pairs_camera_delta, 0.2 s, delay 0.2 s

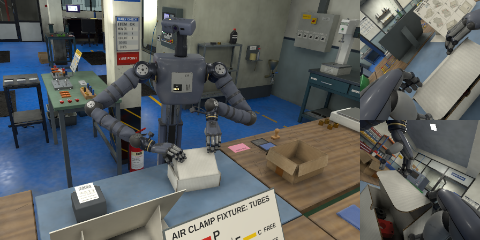R -14 200 1325, 59 80 13, 74 -47 -47, 63, tips 14 10 124, 21 91 125, 4 85 125, -12 83 121, -27 85 109. L 144 139 1389, -6 95 30, -6 -31 95, 60, tips 15 -10 124, 21 -85 126, 4 -85 125, -13 -85 122, -28 -87 109. Base. Camera 851, 6 -91 -41

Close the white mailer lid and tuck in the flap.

R: position x=-1 y=+0 z=+0 rotation rx=+0.0 ry=+0.0 rz=-0.1 grip=+1 thumb thumb_x=+1 thumb_y=-1 thumb_z=+0 index index_x=+0 index_y=-2 index_z=+0 middle middle_x=+0 middle_y=+1 middle_z=+0 ring ring_x=+0 ring_y=+0 ring_z=+0 little little_x=+0 little_y=+1 little_z=+0 | L: position x=-39 y=+11 z=-14 rotation rx=-5.2 ry=-10.1 rz=-6.2 grip=-6 thumb thumb_x=+1 thumb_y=-4 thumb_z=+0 index index_x=+0 index_y=+0 index_z=+0 middle middle_x=+0 middle_y=+2 middle_z=+0 ring ring_x=+0 ring_y=+4 ring_z=+0 little little_x=+0 little_y=+3 little_z=+0 | base forward=+0 left=+0 turn_left=+0.0
